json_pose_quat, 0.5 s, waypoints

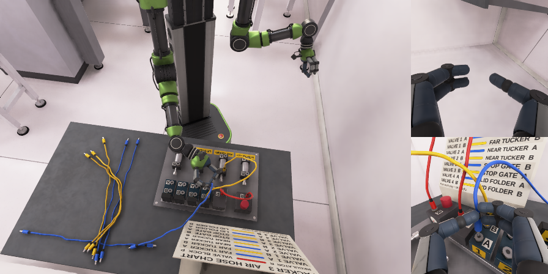R 708 -234 124, 99 -2 -11, -1 -100 9, 0, tips 0 -9 126, 12 6 133, -12 8 130. L 384 479 199, 87 -17 -47, -44 21 -88, 31, tips 0 24 129, 12 -24 130, -12 -24 130. Base. Camera 989 -397 1073, -46 22 -86, 39 92 2
{"right": {"position": [0.708, -0.234, 0.124], "rotation": [0.035, 0.744, 0.027, 0.667], "gripper": 0.000, "thumb": [0.000, -0.009, 0.126], "index": [0.012, 0.006, 0.133], "middle": [-0.012, 0.008, 0.130]}, "left": {"position": [0.384, 0.479, 0.199], "rotation": [0.352, -0.504, 0.694, -0.375], "gripper": 0.031, "thumb": [0.000, 0.024, 0.129], "index": [0.012, -0.024, 0.130], "middle": [-0.012, -0.024, 0.130]}, "base": [0.000, 0.000, 0.000]}

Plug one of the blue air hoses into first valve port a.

{"right": {"position": [0.712, -0.234, 0.111], "rotation": [0.036, 0.744, 0.030, 0.666], "thumb": [0.000, 0.003, 0.118], "index": [0.012, -0.008, 0.123], "middle": [-0.012, -0.002, 0.124]}, "left": {"thumb": [0.000, 0.024, 0.130]}}
